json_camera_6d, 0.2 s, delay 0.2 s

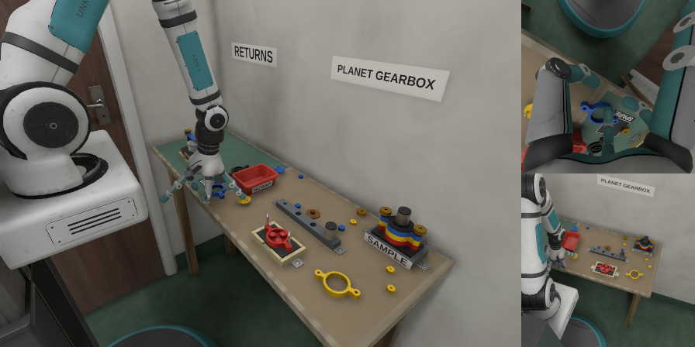R -175 63 852, -19 85 49, -32 -53 79, 48, tips 0 -32 133, 113 -37 129, 18 26 133, -18 26 133, -114 -37 128. Base. Camera 511, -2 -86 -50
{"arm": {"position": [-0.175, 0.063, 0.852], "rotation": [-0.929, 0.000, -0.371, -0.316, -0.526, 0.790], "gripper": 0.048, "thumb": [0.000, -0.032, 0.133], "index": [0.113, -0.037, 0.129], "middle": [0.018, 0.026, 0.133], "ring": [-0.018, 0.026, 0.133], "little": [-0.114, -0.037, 0.128]}, "base": [0.000, 0.000, 0.000]}

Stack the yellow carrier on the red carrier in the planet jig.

{"arm": {"position": [-0.170, 0.073, 0.835], "rotation": [-0.928, -0.004, -0.372, -0.314, -0.527, 0.790], "gripper": 0.048, "thumb": [0.000, -0.032, 0.133], "index": [0.113, -0.037, 0.129], "middle": [0.018, 0.026, 0.133], "ring": [-0.018, 0.026, 0.132], "little": [-0.112, -0.037, 0.130]}, "base": [0.000, 0.000, 0.000]}
